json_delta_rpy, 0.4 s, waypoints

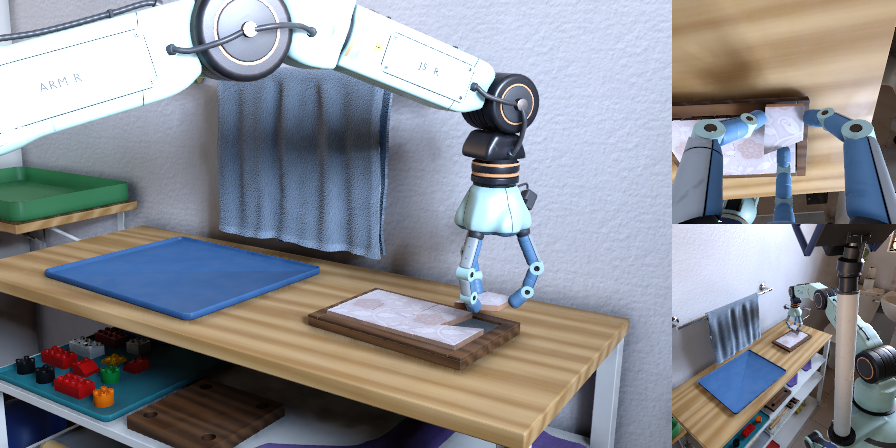R 655 -73 54, 0 0 -100, -22 -98 0, 49, tips 0 -31 146, 28 16 146, -29 16 145. Base. Camera -7 -793 369, 50 84 -22, 86 -51 1

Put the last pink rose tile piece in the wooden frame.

{"arm": {"position": {"x": 0.0, "y": -0.1, "z": -19.4}, "grip": 0.24, "thumb": {"thumb_x": 0.0, "thumb_y": 5.2, "thumb_z": -1.3}, "index": {"index_x": -5.1, "index_y": -4.5, "index_z": -1.8}, "middle": {"middle_x": 3.0, "middle_y": -3.0, "middle_z": 0.0}}}
